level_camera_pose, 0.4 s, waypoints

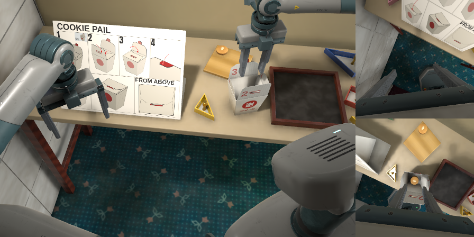R 224 786 725, 0 100 0, 98 0 21, 51. L -264 770 520, 0 100 0, 89 0 46, 128. Base. Camera 973, 0 82 57, 100 0 0
R556696431500600500598500521051 L434692380500600500589500546128 B500500500

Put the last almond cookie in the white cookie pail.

R551691455500600500598500518051 L434693380
